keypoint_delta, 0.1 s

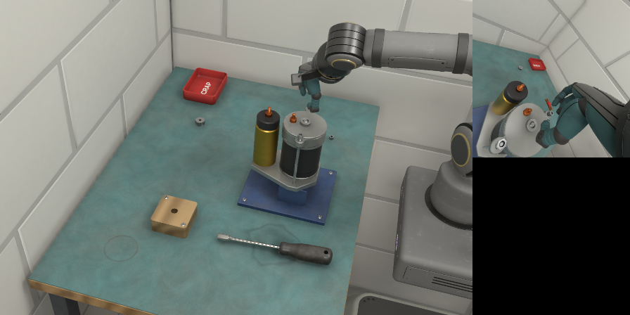R 166 669 939, 0 100 0, -21 0 98, 20, tips 13 16 91, 14 62 92, 5 37 62. Base. Camera 901, 3 66 75, 100 -4 0

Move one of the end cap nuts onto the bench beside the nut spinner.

R489508444507500495496501501t500500500i499501500m500500500 B500500500
